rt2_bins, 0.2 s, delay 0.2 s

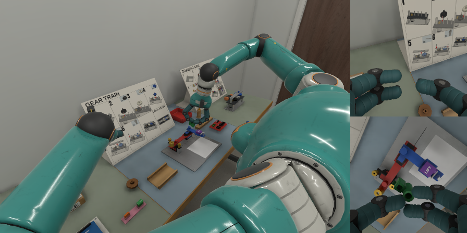R 417 -114 157, 17 11 -98, -77 -61 -20, 2, tips 0 -13 130, 12 12 132, -12 1 127. L 518 259 233, 70 -29 -65, -39 -92 0, 17, tips 0 18 129, 12 -17 131, -12 -16 130. Base. Camera 35 445 589, 57 -64 -51, -75 -66 -2

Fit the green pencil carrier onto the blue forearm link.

0 128 128 128 128 128 128 255 128 128 128 128 128 128 128 128 128 128 128 128 128 128 128 220 128 128 128 128 128 128 128 128 128 128 120 128
